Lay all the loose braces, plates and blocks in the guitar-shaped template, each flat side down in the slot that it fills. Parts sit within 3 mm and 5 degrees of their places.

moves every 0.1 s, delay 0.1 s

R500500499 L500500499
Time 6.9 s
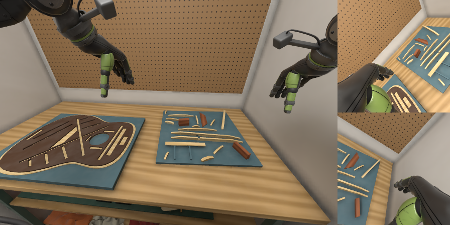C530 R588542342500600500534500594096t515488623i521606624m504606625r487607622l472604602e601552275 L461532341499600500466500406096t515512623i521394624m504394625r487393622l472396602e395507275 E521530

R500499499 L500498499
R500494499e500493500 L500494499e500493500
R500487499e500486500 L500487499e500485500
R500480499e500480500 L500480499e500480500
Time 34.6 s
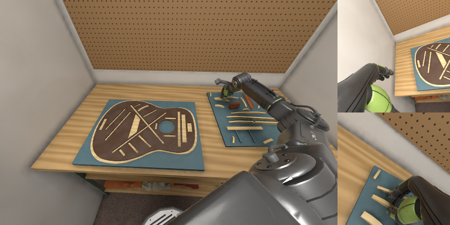C546 R590630408500600500520500598004t515536625i524555625m506556626r490540560l479539555e603578309 L394539276516599503532497405096t515512623i521394624m504394625r487393622l472396602e387514179 E471546

R499473500
R500479500r499501499l500501499
R500486499
R500491499
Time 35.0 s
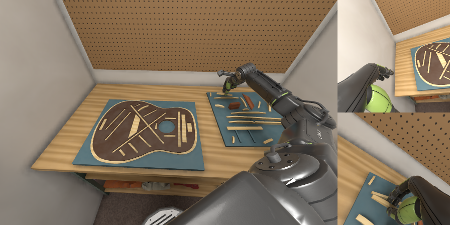C546 R587617406500600500519499598004t515536625i524555625m506556626r490541558l479541553e602573308 L392537272516599503533497406096t515512623i521394624m504394625r487393622l472396602e386513175 E471546

hold
hold
hold
R491501497500499500500
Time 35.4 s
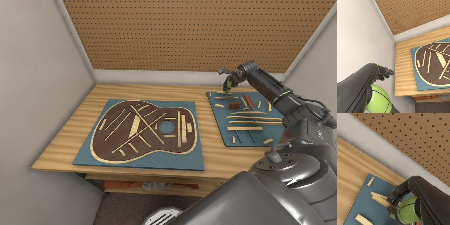C546 R587616406500600500519500598004t515536625i524555625m506556626r490542558l478541553e602572308 L392537272516599503533497406096t515512623i521394624m504394625r487393622l472396602e386513175 E471546

R481501495500496500500
R471501493500494499500
R463500491500492499500
R456500489499491500500
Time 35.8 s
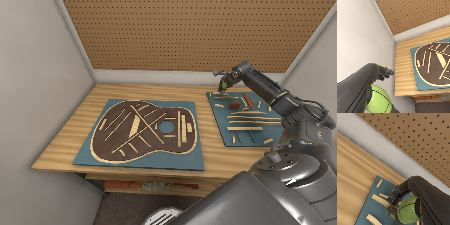C546 R577616404501600501512499599004t515536625i524555625m506556626r490542558l478541553e602573308 L392537272516599503533497406096t515512623i521394624m504394625r487393622l472396602e386513175 E471546

R451501488499490500500
R450501487500490500500
R450501487500490500500e489508508
R451501488499489500500
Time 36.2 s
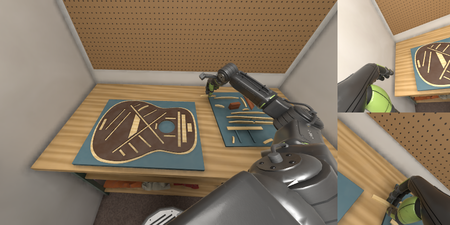C546 R559617401501600500499500600004t515536625i524555625m506556625r490542558l478541553e601578312 L394539276516599503532497405096t515512623i521394624m504394625r487393622l472396602e387514179 E471546

R451501488499489500500
R450501488499490500500
R450501488500490500500
R450500488500489501500
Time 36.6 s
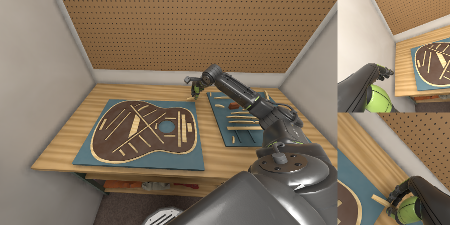C546 R534616394502600499482501598004t515536625i524555625m506556625r490542558l478541553e591582314 L392537272516599503533497406096t515512623i521394624m504394625r487393622l472396602e386513175 E471546

R451501488500490500500
R451501488499490500500
R450501488500490500500
R450501488500490500500
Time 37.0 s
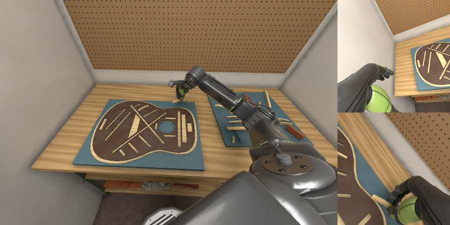C546 R512616389502600499467501594004t515536625i524555625m506556625r490542558l478541553e580587319 L392537272516599503533497406096t515512623i521394624m504394625r487393622l472396602e386513175 E471546

R451501488500489500500
R451501488500489500500
R451502488500490500500t502509497r500501499
R451506488500490500500e467502507
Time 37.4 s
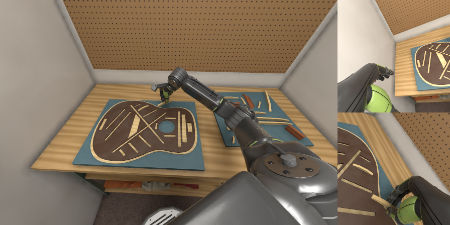C546 R491616383503600500452502588004t515536625i524555625m506555625r490542558l478541553e566590324 L392537272516599503533497406096t515512623i521394624m504394625r487393622l472396602e386513175 E471546

R454510488500490500500
R463517490500492500500
R474522493500495501500
R487522496500497501500
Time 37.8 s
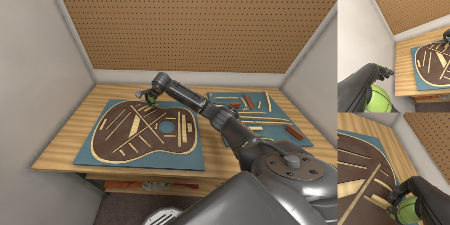C545 R472622383504600500440503580004t515536624i524555625m506555625r490542557l478541553e551592330 L393537276516599503534497406096t515512623i521394624m504394625r487393622l472396602e387512179 E471546

R496517498
R500509499
hold
hold
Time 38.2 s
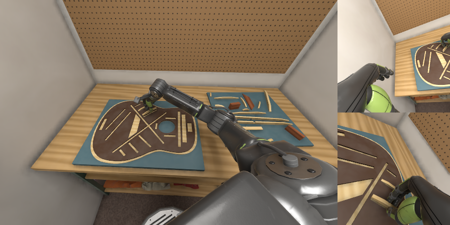C546 R473629382503600500440502580004t515536624i524555625m506555625r490542557l478541553e552596327 L394539276516599503532497405096t515512623i521394624m504394625r487393622l472396602e387514179 E471546

hold
hold
R502500500
R503500500
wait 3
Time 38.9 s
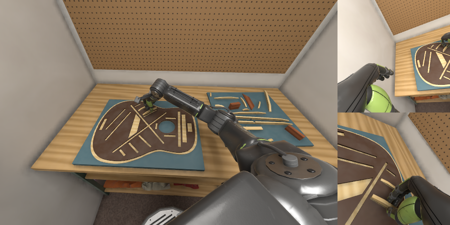C545 R471627383503600500439502579004t515536624i524555625m506555625r490542557l478541553e551594329 L393537276516599503534497406096t515512623i521394624m504394625r487393622l472396602e387512179 E471546

R502504501503500499500
R502507502506500498500
R502507501505502498500
R501504500503502499500
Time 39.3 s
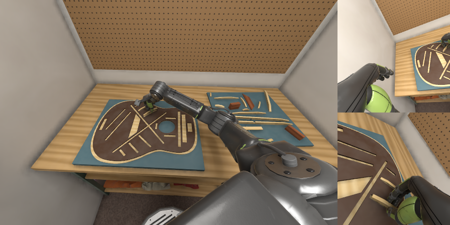C545 R471629384505600505440499580004t515536624i524555625m506555625r490542557l478541553e551595328 L393537276516599503534497406096t515512623i521394624m504394625r487393622l472396602e387512179 E471546

R500502499502499499500
R500502498501496499500
R500502499501499499500
R500501499501503500500
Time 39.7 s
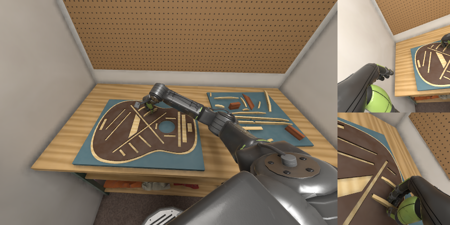C545 R471629384507600507438498579004t515536624i524555625m506555625r490542557l478541553e552595328 L393537276516599503534497406096t515512623i521394624m504394625r487393622l472396602e387512179 E471546

R499501498501502499500
R498501497501499498500
R499501498500498499500
R500501500499498502500
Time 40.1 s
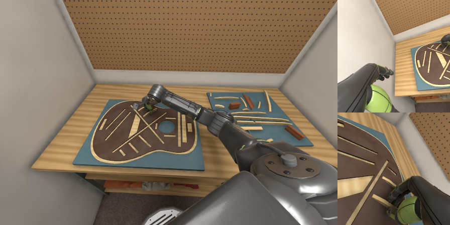C545 R471630383509599509439498580004t515536624i524555625m506555625r490542557l478541553e550595328 L393537276516599503534497406096t515512623i521394624m504394625r487393622l472396602e387512179 E471546

R501501500499500502500
R502501499499503501500
R502501499499502501500
R501501500499499501500
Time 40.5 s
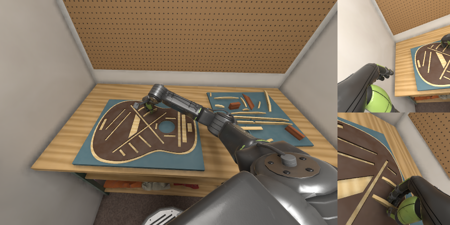C546 R470631379506600507441498581004t515536624i524555625m506555625r490542557l478541553e550597323 L392538272516599503533497406096t515512623i521394624m504394625r487393622l472396602e386513175 E471546

hold
hold
Rt501507498i499497499m500498499
Rt500502500i500499500m500499500
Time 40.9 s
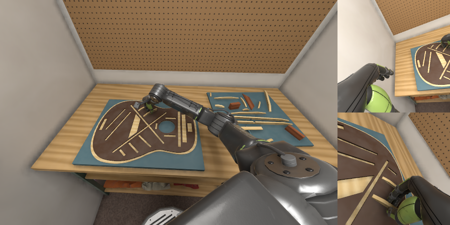C546 R470631379506600506440499580004t515536624i524555625m507556625r490542557l478541553e551597323 L392538272516599503533497406096t515512623i521394624m504394625r487393622l472396602e386513175 E471546

Rt500499500i500501500m500501500
Rt500497500i500503500m500503500
Rt500495500i500505500m500505500
Rt500493500i500509500m500507500r500499504l500498502
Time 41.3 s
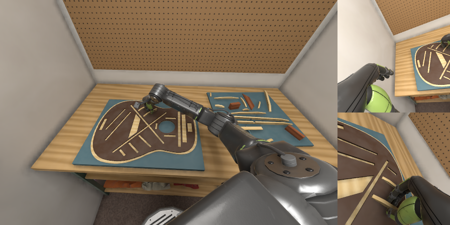C545 R471630384506600506440499580008t515534625i524557625m507558626r490542557l478541553e551596328 L393537276516599503534497406096t515512623i521394624m504394625r487393622l472396602e387512179 E471546

Ri500509500m500505500l500499504
Rt500495500i499507500
Rr500500502l500500503
R501499499r500500502
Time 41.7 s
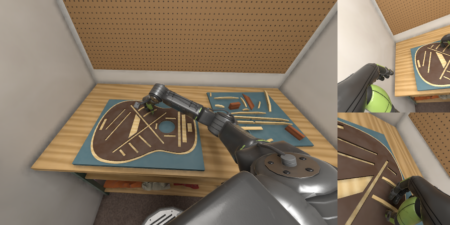C545 R471630384506600506440499580022t515528624i524566625m507564626r490541561l478540556e551596328 L393537276516599503534497406096t515512623i521394624m504394625r487393622l472396602e387512179 E471546

R501497499t500501500i500499500r500499505l501499503
R500492500t500506499m500498499r500499503
R500489500t501510498i500497499m499496498r500500499l501500498
R500492499t500502500i500499500m500499500r500500501l501500500
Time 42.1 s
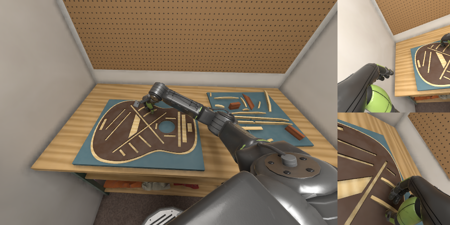C546 R471629379506600506440499580019t515530624i523565625m507563625r490540565l479539559e551596323 L392538272516599503533497406096t515512623i521394624m504394625r487393622l472396602e386513175 E471546

Rt500503500i500498500m500499500r500500499l500500499
Rt500498501i500501501m500501501r500500502l500500502
Rt500497500i500499500m500502500
R501499500
R501494500t500498500m500501500
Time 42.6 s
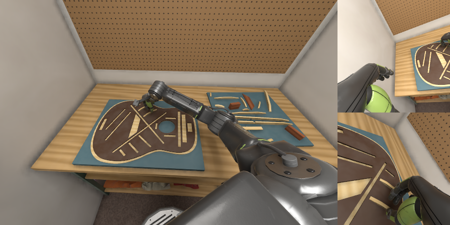C545 R471626384506600506440499580016t515532624i523564625m506562625r490541566l479539559e551594328 L393537276516599503534497406096t515512623i521394624m504394625r487393622l472396602e387512179 E471546

R501488499
R501482499
R501478499
R501480500
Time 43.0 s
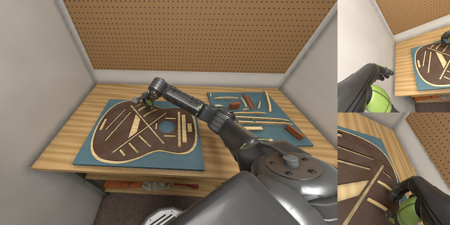C545 R471622384506600506440499580018t515530624i523563625m506563625r490541566l479539560e551593329 L393537276516599503534497406096t515512623i521394624m504394625r487393622l472396602e387512179 E471546

R501487499
hold
hold
R501500500
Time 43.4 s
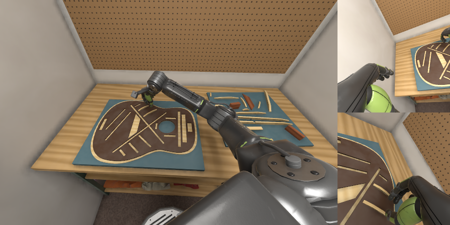C545 R471615383506600506440499580018t515530624i523563625m506563625r490541566l479539560e550590331 L393537276516599503534497406096t515512623i521394624m504394625r487393622l472396602e387512179 E471546

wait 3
R500500499
R500500499501500500500e493510495
R500500500e488518490
Re485519489
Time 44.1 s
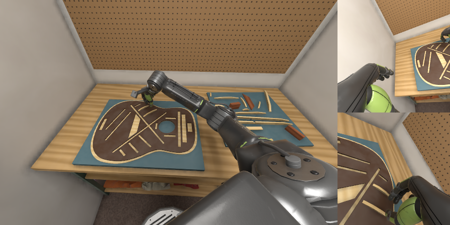C546 R470616379506600507440498580018t515530624i523563625m506563625r490541566l479539560e547595324 L392538272516599503533497406096t515512623i521394624m504394625r487393622l472396602e386513175 E471546

Re484517489
Re486514490
hold
hold
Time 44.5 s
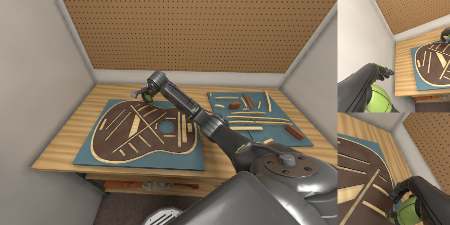C545 R471615384506600506440498580018t515530624i523563625m506563625r490541566l479539560e543599325 L393536276516599503534497406096t515512623i521394624m504394625r487393622l472396602e387512179 E471546

hold
R509500497500499500500m500501500
R518500493500497500500
R529500489500495501500
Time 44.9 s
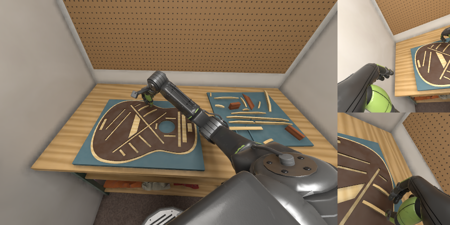C545 R472615383506600507439498579018t515530624i523563625m506563625r490541566l479539560e544600325 L393537276516599503534497406096t515512623i521394624m504394625r487393622l472396602e387512179 E471546

R536500486499494501500
R543500483499494501500
R546500482499493500500
R547501481498492500500
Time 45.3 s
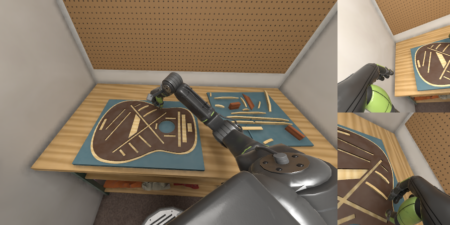C546 R486616373504600507433498574019t515530624i523563625m506564625r490541566l479539560e559603316 L392537272516599503533497406096t515512623i521394624m504394625r487393622l472396602e386513175 E471546

R548501481498492500500
R548500482499492500500
R548500482498492501500e546492476
R547501482498493501500e544490473
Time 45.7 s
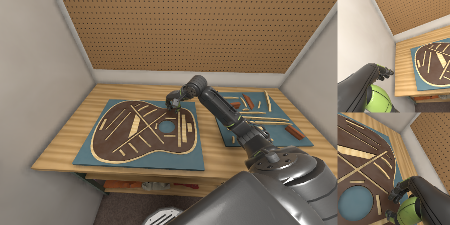C546 R507616366503600506425498566019t515530624i523563625m506564625r490541566l479539560e580602309 L392537272516599503533497406096t515512623i521394624m504394625r487393622l472396602e386513175 E471546

R547501482498493500500e542487471
R547500482498492500500e538485469
R547501482498492500500e532489467
R546501482499492500500e524496466
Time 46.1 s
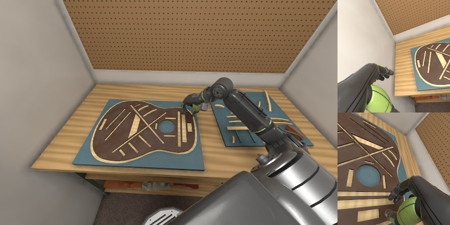C546 R527616358501600504418499557019t515530624i523563625m506564625r490541566l479539560e598596296 L392537272516599503533497406096t515512623i521394624m504394625r487393622l472396602e386513175 E471546

R547501482499492500500e517502466
R548501483498493500500
R548501483498493500500
R547501483498493500500
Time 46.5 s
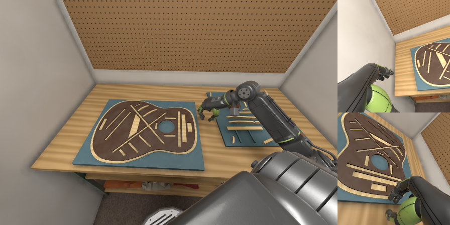C546 R548616350500600504412498548019t515530624i523563625m506564625r490541566l479539560e607596281 L392537272516599503533497406096t515512623i521394624m504394625r487393622l472396602e386513175 E471546

R548502483498492499500
R548504483498492499500
R547507483498493500500
R540512486498494500500
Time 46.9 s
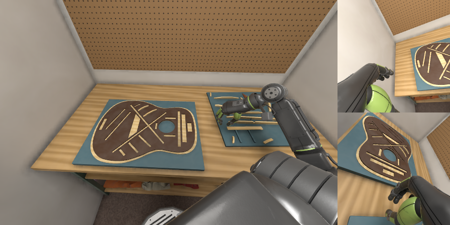C546 R568616343500600502407499537019t515530624i523563625m506564625r490541566l479539560e609598270 L392537272516599503533497406096t515512623i521394624m504394625r487393622l472396602e386513175 E471546

R531516489498495500500
R518517493
R507516497
R502510499
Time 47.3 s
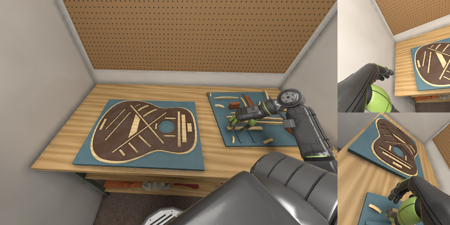C546 R582623338499600501405499530019t515530624i523563625m506564625r490541566l479539560e608600264 L392537272516599503533497406096t515512623i521394624m504394625r487393622l472396602e386513175 E471546

R500504500
hold
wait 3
R499501500
hold
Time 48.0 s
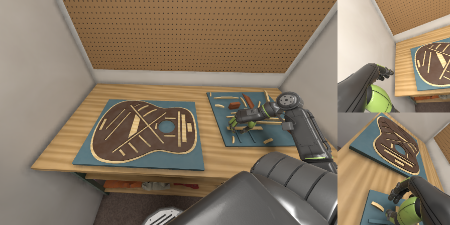C546 R582624338499600500405499530019t515530624i523563625m506564625r490541566l479539560e608600264 L392537272516599503533497406096t515512623i521394624m504394625r487393622l472396602e386513175 E471546

R499501500
hold
hold
R498506497
R497511494501501500500
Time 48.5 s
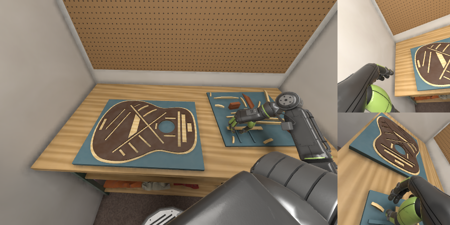C546 R582624338500600500405499530019t515530624i523563625m506564625r490541566l479539560e608600264 L392537272516599503533497406096t515512623i521394624m504394625r487393622l472396602e386513175 E471546

R497515494501502500500
R497517495
R498518497
R499517499
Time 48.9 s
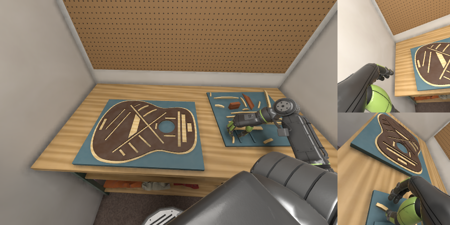C546 R581630336500600501405499532019t515530624i523563625m506564625r490541566l479539560e606603260 L392537272516599503533497406096t515512623i521394624m504394625r487393622l472396602e386513175 E471546

R500514500
R500510500
R500505500
hold
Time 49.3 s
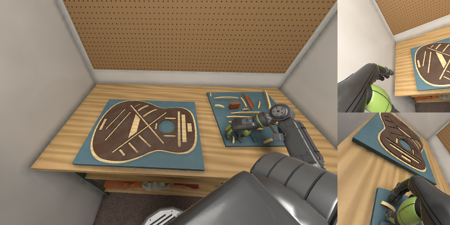C546 R581636335500600501405499532019t515530624i523563625m506564625r490541566l479539560e605604259 L392537272516599503533497406096t515512623i521394624m504394625r487393622l472396602e386513175 E471546

hold
Rt500504500i500496500m500495500
R500501500
Rt500504500i500496500m500495500
Rt500503500i500496500m500495500
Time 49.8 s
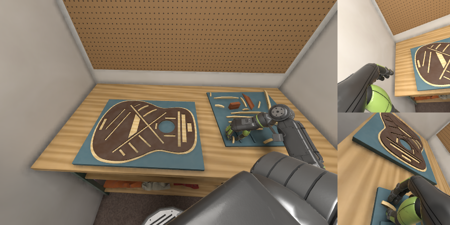C546 R581636335500600501405499532012t515533624i523560625m506560625r490541566l479539560e605605259 L392537272516599503533497406096t515512623i521394624m504394625r487393622l472396602e386513175 E471546

Rt500503500i500496500m500495500
Rt500503500i500496500m500495500
Rt500499500i500495500m500497500
Rt500503499i500499499m500499499
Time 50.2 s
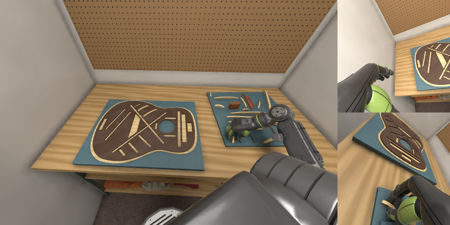C546 R581636335500600501405499532006t515535625i524556626m506555626r490541566l479539560e605605259 L392537272516599503533497406096t515512623i521394624m504394625r487393622l472396602e386513175 E471546

Rt500508498i499499499m500498498r500500497l500500498
Rt501509497l501500497
Rt501508498i499497499m500497499r500500497
Rm499496499r500500497l501501497
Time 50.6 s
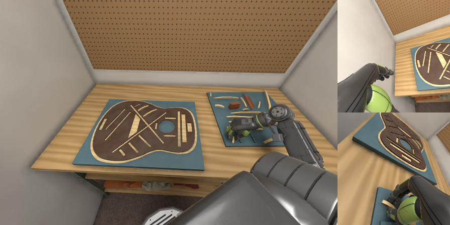C546 R581636335500600501405499532004t515537624i523556625m507555625r490541563l479539557e605605259 L392537272516599503533497406096t515512623i521394624m504394625r487393622l472396602e386513175 E471546

Rt500506499r500500497
Rr500500497l500500498
Rt500506498m500496498r500500497l500500498
hold
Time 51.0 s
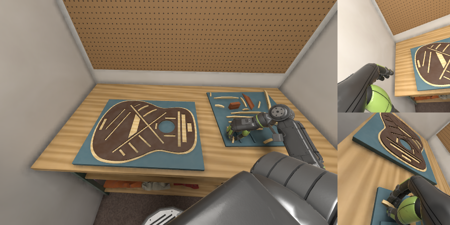C546 R581636335500600501405499532004t515536624i523556625m506555626r490541560l479540555e605605259 L392537272516599503533497406096t515512623i521394624m504394625r487393622l472396602e386513175 E471546

hold
Rr500501499l500501499
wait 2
R500499500r499501499
R500495500
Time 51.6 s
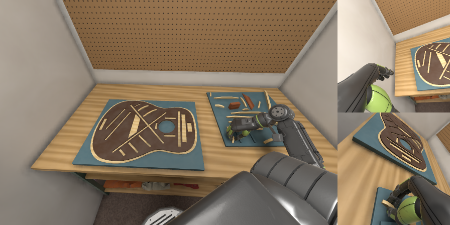C546 R581636335500600501405499532004t515536624i523556625m506555625r490541558l478541553e605605259 L392537272516599503533497406096t515512623i521394624m504394625r487393622l472396602e386513175 E471546

R500489500
R500483499
R499477499
R499473500
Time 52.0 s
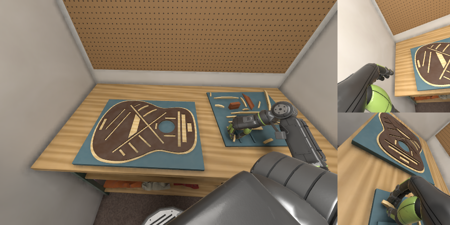C546 R581631335500600501405499532004t515536624i523556625m506555625r490542557l478541552e606603259 L392537272516599503533497406096t515512623i521394624m504394625r487393622l472396602e386513175 E471546

R500473500
R500476500
R500483500
R499489499
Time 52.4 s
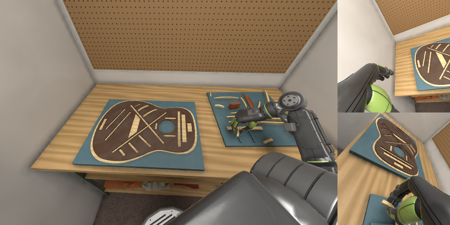C546 R581620335499600501405499532004t515536624i523556625m506555625r490542557l478541552e608600262 L392537272516599503533497406096t515512623i521394624m504394625r487393622l472396602e386513175 E471546

R500494500
hold
hold
hold
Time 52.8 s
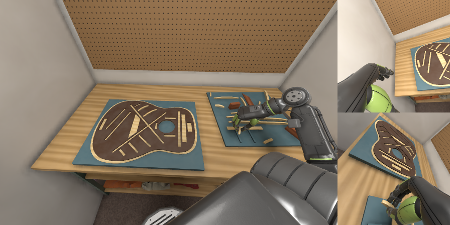C546 R581616335499600501405499532004t515536624i523556625m506555625r490542557l478541552e609599264 L392537272516599503533497406096t515512623i521394624m504394625r487393622l472396602e386513175 E471546

R491501503500501499500
R482501507500502499500
R472501513500503500500
R465501516500504500500
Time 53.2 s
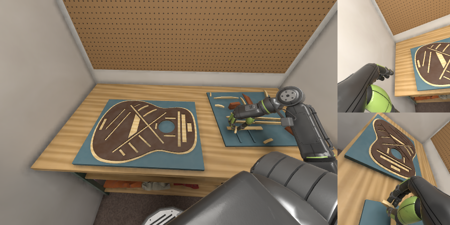C546 R575616338500600501406500534004t515536624i523556625m506555625r490542557l478541552e609599265 L392537272516599503533498406096t515512623i521394624m504394625r487393622l472396602e386513175 E471546

R458501519500505500500
R454502520500505501500
R452502521501505501500
R452501522501505501500
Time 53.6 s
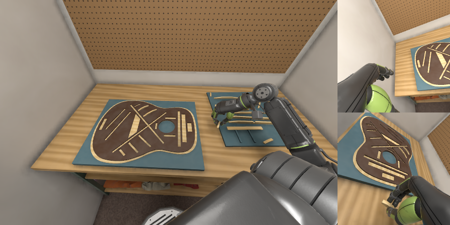C546 R557617346500600500409500540004t515536624i523556625m506555625r490542557l478541552e608597275 L392537272516599503533497406096t515512623i521394624m504394625r487393622l472396602e386513175 E471546

R452501522501505501500
R453501522501505501500
R453501522501506501500
R453501522501506501500e475502536
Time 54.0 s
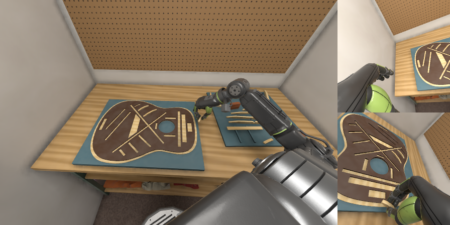C546 R533617357500600500412500548004t515536624i523556625m506555625r490542557l478541552e603591294 L392537272516599503533497406096t515512623i521394624m504394625r487393622l472396602e386513175 E471546

R453502522501506501500e465512534
R452502523500505501500
R451501523501505501500
R451500522501505501500
